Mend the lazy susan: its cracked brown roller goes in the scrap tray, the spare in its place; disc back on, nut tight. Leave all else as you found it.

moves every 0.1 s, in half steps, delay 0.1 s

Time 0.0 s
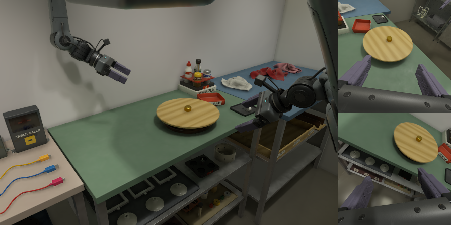C526 R562590432448565556535457583094e572537326 L456580501586551502502502400094e401468491

hold
B501499502
B503498508
B505496516
B508494523
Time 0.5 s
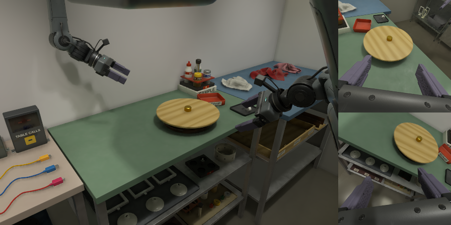C526 R562590433447565555534457584094e574537326 L455580500586551504503502400094e400468490

B511493531
B513491538
B515489545
B518488551
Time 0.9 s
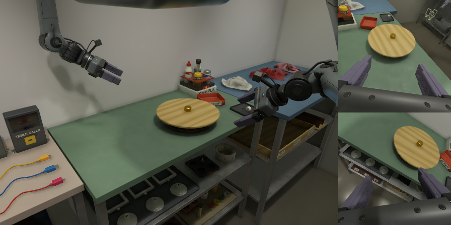C526 R561590441441564549525457587094e583537335 L448579497585551513513502401094e395468482

B520487557
B522485562
B524484566
B525484571
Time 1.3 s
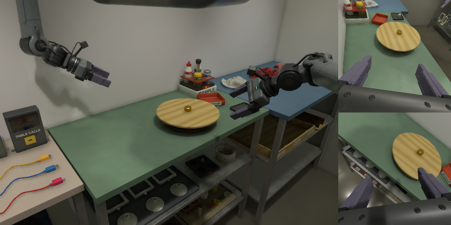C526 R558590455433565537509457590094e598537354 L436580489581551528531502405094e388468466

B526483575
B527482577
B528482579
B529482580
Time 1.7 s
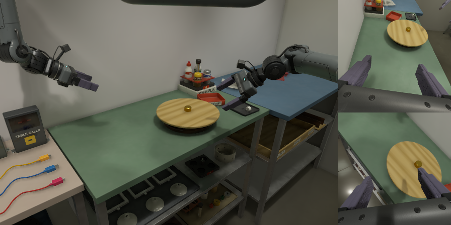C526 R551590472426565521487457590094e613537383 L424580477572551546553502415094e382468443

B529482581
B529481581
B528481580
B527482578
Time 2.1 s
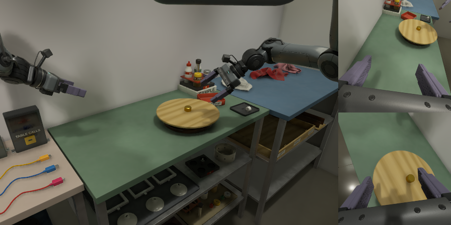C526 R538590488424565501465457583094e621537417 L415580461558551563572502431094e383468418

B527483575
B526484572
B524484568
B523485564
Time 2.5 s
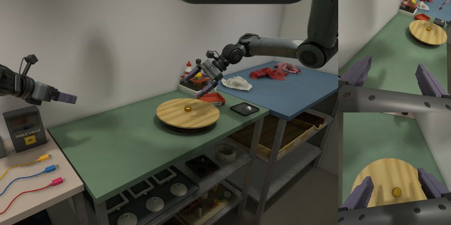C526 R524590500425565484447457573094e620537450 L410580445542551575586502449094e388468395

B521486559
B519488554
B516489547
B514490541
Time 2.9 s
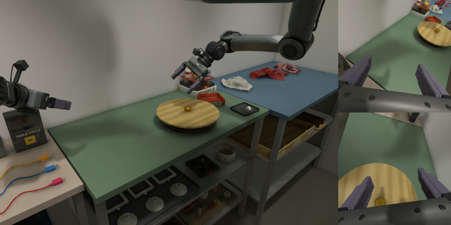C526 R511590506429565471435457563094e614537475 L408580431528551581594502466094e397468378

B511492534
B509494526
B507495519
B504497512
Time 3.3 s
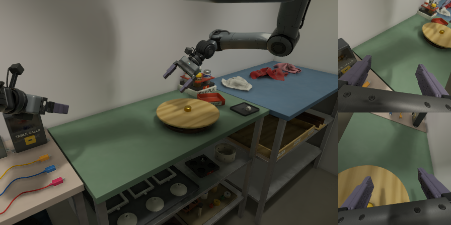C526 R503590508433565464429457556094e609537489 L409580424520551583597502475094e403468369

hold
hold
hold
hold
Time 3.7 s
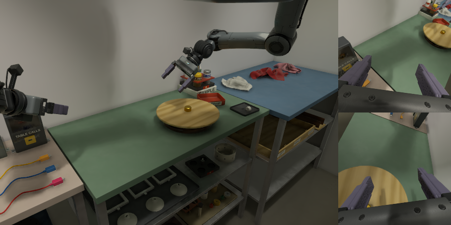C526 R502590508433565463428457555094e607537492 L409580423519551584597502476094e405468367

hold
R498502502500502498500
R493508507505506497500
R486514514507512493500e492510483
R481520519510520489500e488514474
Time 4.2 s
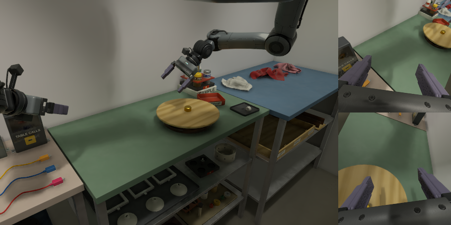C526 R501591510433567467429457556094e607538491 L409580423519551584597502476094e405468367

R480524525510526485500e487516468
R485528532511534481500e484518461
R491530533511540477500e482518455
R503530533508544473500e481518451
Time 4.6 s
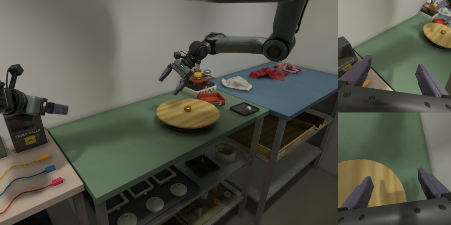C526 R497597516437577487438461568094e604541484 L409580423519551584597502476094e405468367

R516530531504548470500e480518446
R531528523501550468500e478518442
R545526509495552465500e478514442
R553522496491552462500e480510444
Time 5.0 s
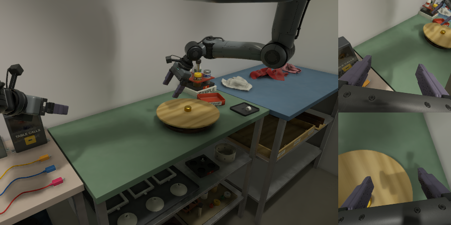C526 R502604521456590508459472587094e599545473 L409580423519551584597502476094e405468367

R559518485487548464500e481508449
R560514475485544465500e483506453
R557510468484538469500e486504457
R548506465484530473500
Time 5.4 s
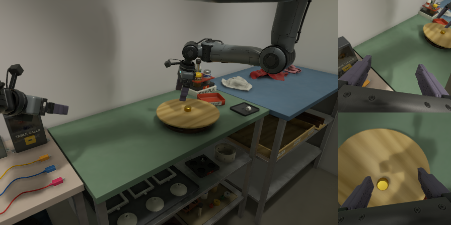C526 R515607517485599508487490599094e594547461 L409580423519551584597502476094e405468367

R539502467487524480500
R528500478490516486500
R514500486495508491500
hold
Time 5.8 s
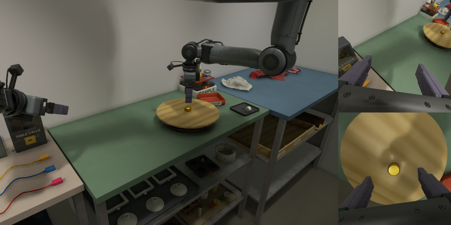C526 R523608511499600500503500600094e592547454 L409580423519551584597502476094e405468367

R502500500
hold
R500500500
R500504500498500500460
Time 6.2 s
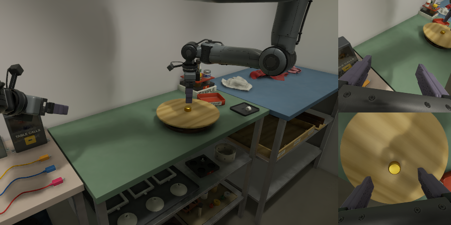C526 R523608511500600501503499600094e592547455 L409580423519551584597502476094e405468367

R500520500498500500460
R498538500500500500460
R500550500500500500460e510500512
R500554500500500500473e505500505
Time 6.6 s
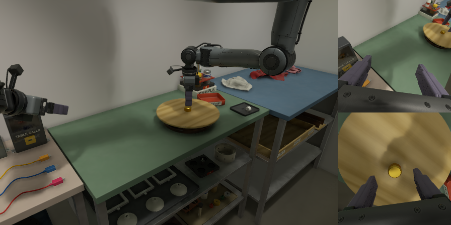C526 R523614511500600500503500600070e593547456 L409580423519551584597502476094e405468367

R500546498e502500502
R500530500
R500514500
hold
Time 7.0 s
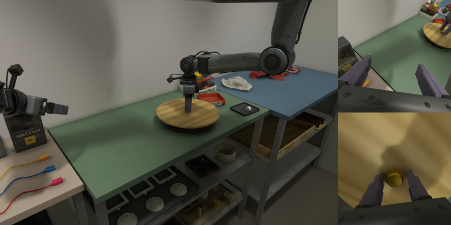C526 R523622511500600500503500600050e593547457 L409580423519551584597502476094e405468367

R500500500
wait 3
R500500500500500500460
R500500500500500500460
R500500500500500500460
R500500500500500500460
R500500500500500500467
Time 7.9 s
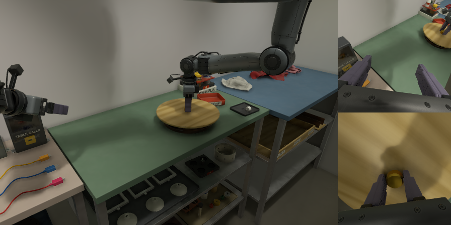C526 R523623511500600500503500600033e593547458 L409580423519551584597502476094e405468367

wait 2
R500502500500498500500
R500504500500492500500
R500506500500480500500
R500506500500460500500e500500500
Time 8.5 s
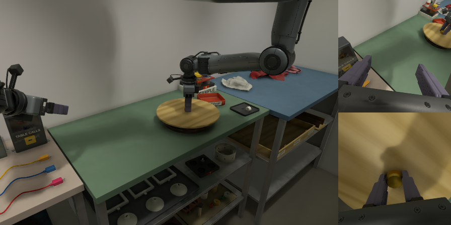C526 R523623511500600500502500600033e593547458 L409580423519551584597502476094e405468367

R500504500500426502500
R500504500500406502500
R500504500500424500500
R500502500500450500500
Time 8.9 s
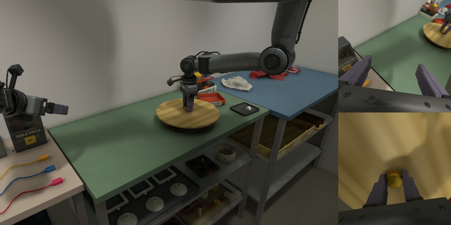C526 R523623511500600500455500589033e594547459 L409580423519551584597502476094e405468367

R500502500500462500500
R500502500500464500500
R500502500500464500500
R500502500500456500500e501498520
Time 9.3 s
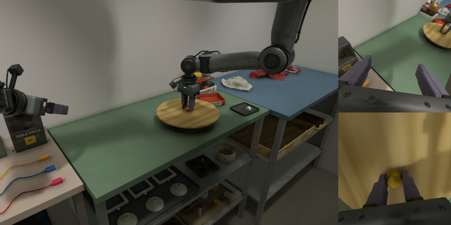C526 R523623511500600500429500570033e594547461 L409580423519551584597502476094e405468367

R500500500500430500500
R500500500500404500500
R500500500500394500500e501492547
R498500500500392502500
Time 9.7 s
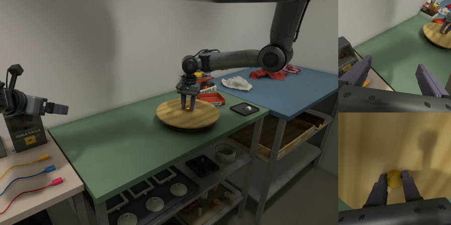C526 R523622511500600500403500525033e595546467 L409580423519551584597502476094e405468367

R498500500500392500500
R498500500500392500500
R498500500500392502500e504478569
R498500500500392500500
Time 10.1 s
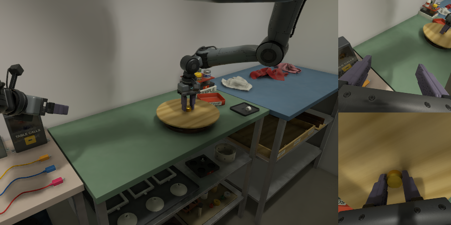C526 R523622511500600500416500446033e595544479 L409580423519551584597502476094e405468367

R498500500498392500500
R498498500498392500500
R498498500498392500500
R498500500498392500500
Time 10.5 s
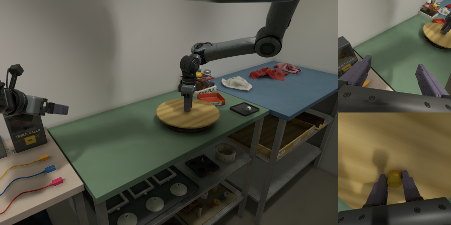C526 R523622511500600500483500402033e596538493 L409580423519551584597502476094e405468367

R498500500498392500500
R498498500498392500500
R498498500498394500500
R498498500498394500500
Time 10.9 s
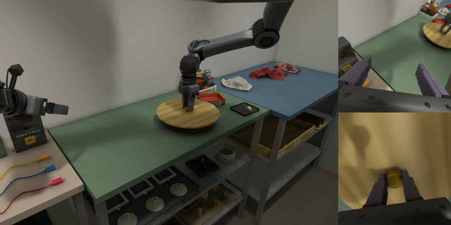C526 R523622511500600500561500421033e595532503 L409580423519551584597502476094e405468367

R498498498498392500500
R500498498500392500500
R500498498500394500500
R500498498498394500500
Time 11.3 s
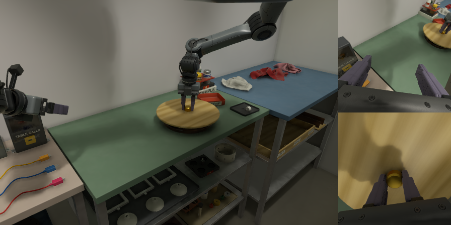C526 R523622511500600500600500492033e593526511 L409580423519551584597502476094e405468367

R500498498498392500500
R500498498500394500500
R500498498500394500500
R500498498498392500500
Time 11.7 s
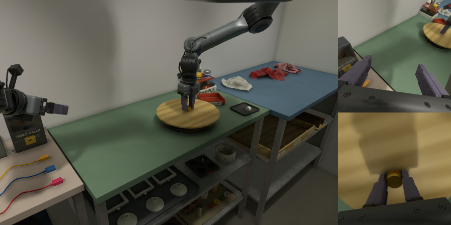C526 R523622511500600500574500567033e590520517 L409580423519551584597502476094e405468367

R500498498498392500500
R500498500500394500500
R500498500500394500500
R500498500498394500500
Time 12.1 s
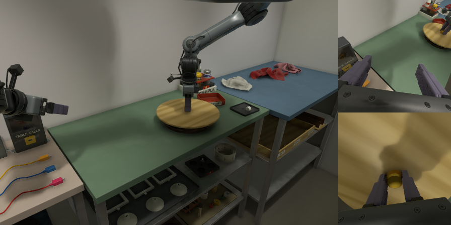C526 R523622511500600500500500600033e585513522 L409580423519551584597502476094e405468367

R500498500498394500500
R500498500498394500500
R500498500500392500500e461458516
R500498500500402500500
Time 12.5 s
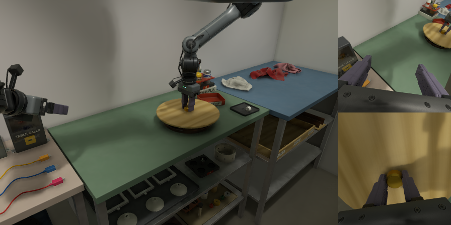C526 R523622511500600500427500568033e579506526 L409580423519551584597502476094e405468367

R502498500498444500500
R500498500498484500500
R500498500500498500500
hold
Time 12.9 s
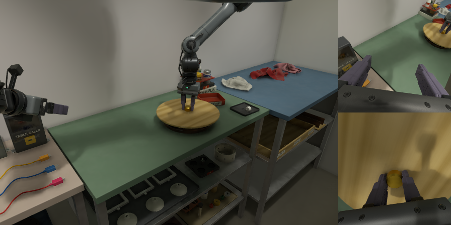C526 R523622511500600500404500528033e574501528 L409580423519551584597502476094e405468367

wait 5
R500496500500500500510 L500500500500500500460
R500496500500500500509 L500500500500500500460
L500500500500500500460
L500500500500500500460
L500500500500500500460
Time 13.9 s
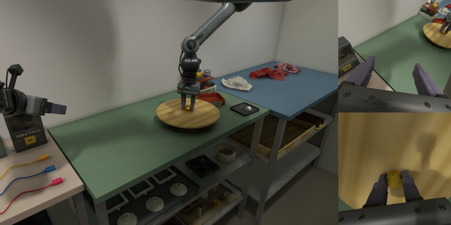C526 R523622510500600500404500528034e574501528 L409580423519551584597502476074e405468367

hold
hold
hold
R500502500500510500500 L506504503
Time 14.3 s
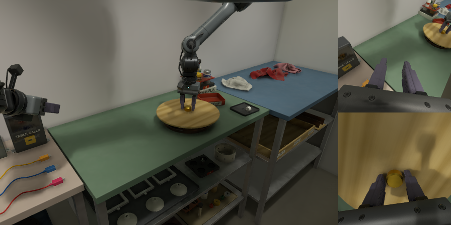C526 R523622510500600500404500528042e574500528 L409580423519551584597502476034e405468367

R500500500500550500500 L525514510499500494500
R502500500500588500500 L546528519498500490500
R502502500500604500500 L566540530498502486500
R500500500500606500500 L582548534497502481500
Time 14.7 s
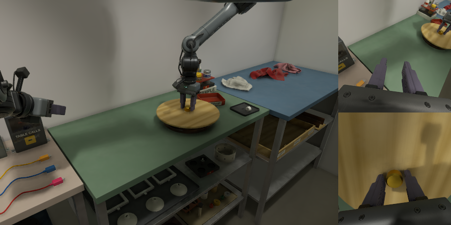C526 R523622510500600500420500561042e577504527 L414583425521551583597498476034e406471365

R500500500500606500500 L588552535497502479500
R502500500500606500500 L587552537497502479500
R500500500500606500500 L587550537495500479500
R500500500500606500500 L588550535493500479500
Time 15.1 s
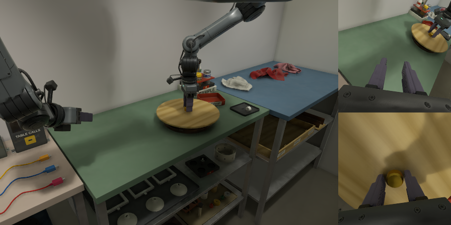C526 R523622511500600500490500600042e584511523 L433594433530549582595483475034e412484359

R500500500500606500500 L588550535493500477500
R500502500500606498500 L587548537496498475500
R500500500500606500500 L589546540494498473500
R498500498500606500500 L587544539492498473500
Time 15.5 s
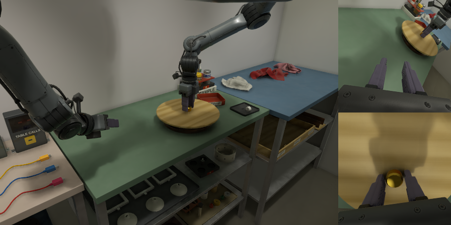C526 R523622511500600500566500575042e589518519 L453605442538545581591465477034e420500357

R500500500500606500500 L587542541492496471500
R498500500500606500500 L585538541491492468500
R500500500500606498500 L579532538489492466500
R500500500500606498500 L572526535489492466500
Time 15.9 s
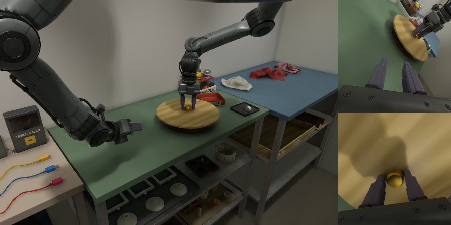C526 R523622511500600499600500503042e592524513 L473615451545540580581443483034e431516361

R498500500500606500500 L558518531489490468500
R500500500500606500500 L550512528489488468500
R500500500500606500500 L541506524487486468500
R500500500500606500500 L533500523486486470500
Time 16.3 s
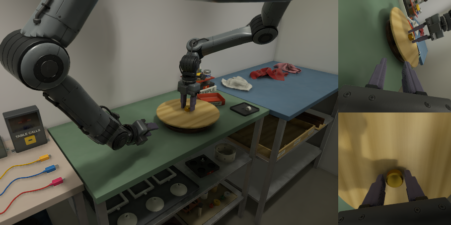C526 R523622511500600499570499428042e595530505 L487619458549535580564423494034e440526365

R498502498500606498500 L529496521488486470500
R498502498500606498500 L527496520489488468500
R500500500502606500500 L525496520491488468500
R500500502502606500500 L525498522493486469500
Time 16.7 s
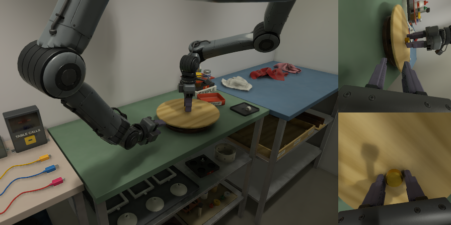C526 R523622510500600499495499400042e595536496 L494619463548530582543410508034e446531366

R500500500500604500500 L527504522495488467500
R498500498500604500500e496522449 L525508524499490467500
R500500502500606498500 L523514524507492469500
R500500502500606500500 L519520521512494472500
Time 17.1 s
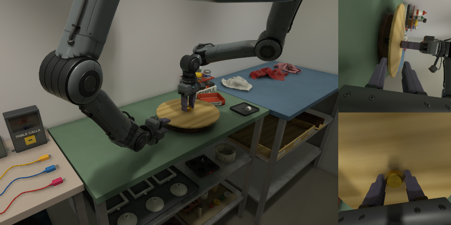C526 R523622510500600499424500435042e595542484 L499619468547521585518403514034e454536369

R500500498500606500500 L512518516515496482500
R500498500500604498500 L507514507514500490500
R498500500502604500500 L502508502
R498500500502604500500e504506462
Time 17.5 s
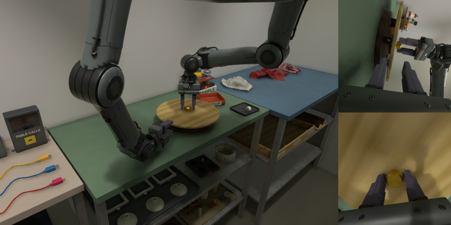C526 R523622511500600499401500512042e594546470 L503623472547505588502400504034e463542380

R500500498500604500500 L500502500500500500500
R500500502502606498500
R500500500502606498500 L500500500
R498498500502604500500
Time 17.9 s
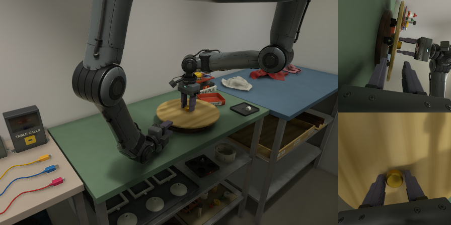C526 R523622511500600499442501581042e594547462 L502624472547504588502400503034e463543381

R500500502500604500500
R500500500500594500500e488502474
R500500500502556500500
hold
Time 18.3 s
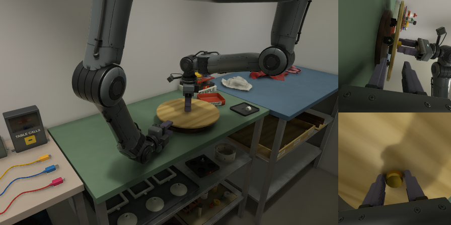C526 R523622511500600499516501599042e592547455 L502624472547504588502400503034e463543381

hold
hold
hold
hold
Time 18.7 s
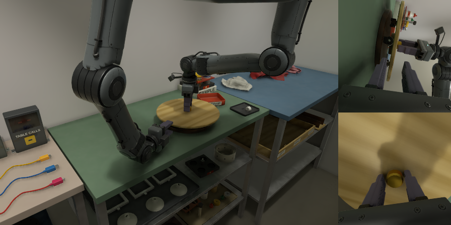C526 R523622511500600500523500597042e592547455 L502624472547504588502400504034e463543381

hold
R500502500
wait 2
R500500500500500500460
R500500500500500500460
R500500500500500500460
hold
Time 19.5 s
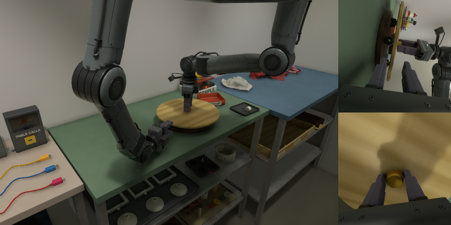C526 R523622511500600500523500597042e592547455 L502624472547504588502400504034e463543381

hold
R500500500500500500490
R500500500500500500490
R500500500500472500490
R500498500500428500500
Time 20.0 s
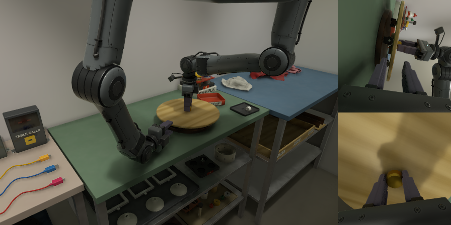C526 R523622511500600500523500597033e592547455 L502624472547504588502400504034e463543381

R500498500500402500500
R500498500500394500500
R500498500500394500500
R500498500500394500500
